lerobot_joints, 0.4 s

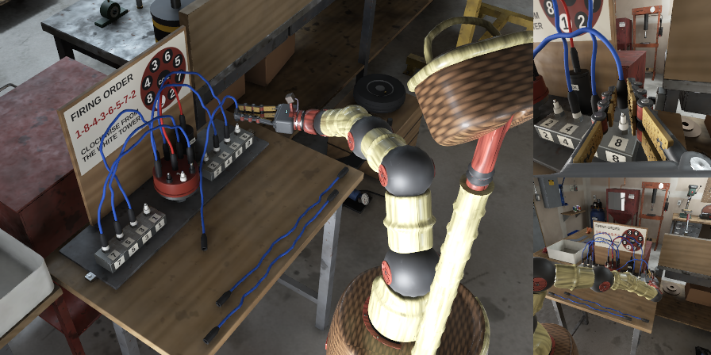R joints 59 30 71 28 105 67 48, 652 -561 138, 100 6 -7, 6 -100 0, 16. Torso joints 171. Base. Camera 52 937 1440, 23 -67 -70, -95 -32 0
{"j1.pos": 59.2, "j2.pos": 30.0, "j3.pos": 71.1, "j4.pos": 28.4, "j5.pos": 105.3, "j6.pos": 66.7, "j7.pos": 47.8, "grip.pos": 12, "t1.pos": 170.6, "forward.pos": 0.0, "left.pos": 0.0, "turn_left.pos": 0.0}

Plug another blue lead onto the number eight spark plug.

{"j1.pos": 59.2, "j2.pos": 32.4, "j3.pos": 70.0, "j4.pos": 27.8, "j5.pos": 104.2, "j6.pos": 66.5, "j7.pos": 47.9, "grip.pos": 0, "t1.pos": 170.6, "forward.pos": 0.1, "left.pos": 0.0, "turn_left.pos": 0.0}
